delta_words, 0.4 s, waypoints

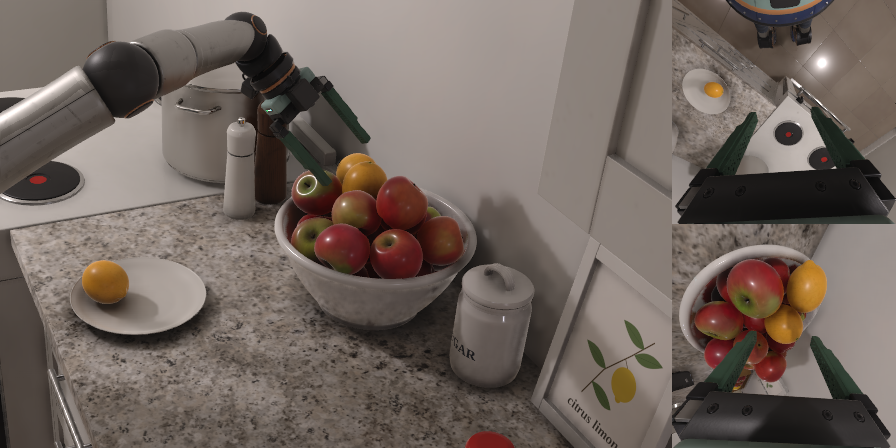R 59 696 1369, 66 74 -6, 60 -48 64, 80. L -556 567 1368, 0 100 0, -95 0 32, 80. Camera 920, 4 51 86, 100 -7 0

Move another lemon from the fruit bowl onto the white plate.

R right 40 down 50 away 1 ccw 1 tipleft 1 L right 1
